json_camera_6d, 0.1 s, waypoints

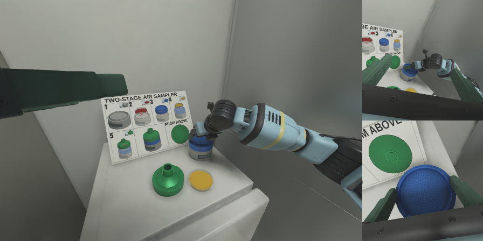R 92 72 559, -18 43 88, 96 -12 26, 99. L -119 -34 149, 48 -30 83, 86 -1 -50, 110. Base. Camera 1246, 0 -91 -41
{"right": {"position": [0.092, 0.072, 0.559], "rotation": [-0.216, -0.893, 0.394, 0.959, -0.117, 0.259], "gripper": 0.099}, "left": {"position": [-0.119, -0.034, 0.149], "rotation": [-0.162, -0.955, -0.249, 0.863, -0.015, -0.505], "gripper": 0.110}, "base": [0.000, 0.000, 0.000]}

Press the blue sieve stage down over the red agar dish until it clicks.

{"right": {"position": [0.092, 0.072, 0.559], "rotation": [-0.219, -0.892, 0.395, 0.959, -0.121, 0.257], "gripper": 0.110}, "left": {"position": [-0.119, -0.034, 0.149], "rotation": [-0.162, -0.955, -0.249, 0.863, -0.015, -0.505], "gripper": 0.110}, "base": [0.000, 0.000, 0.000]}
